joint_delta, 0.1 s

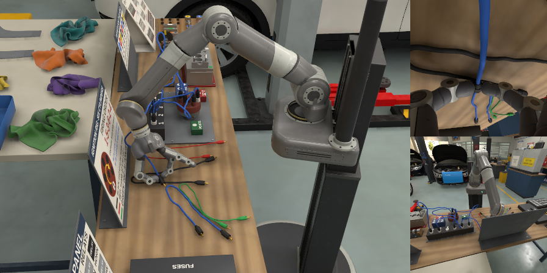R joints -11 50 8 90 -6 71 132, 529 234 12, -40 21 -89, -76 -62 20, 9, tips 0 -19 157, 30 119 162, 0 14 159, -30 119 162. Torso joints 811. Base. Camera 198 1501 1171, 11 -79 -60, -99 -17 3

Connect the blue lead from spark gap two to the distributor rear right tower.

R499497500500499503500491t500515492i500492506m500477486r500492506 B500500500
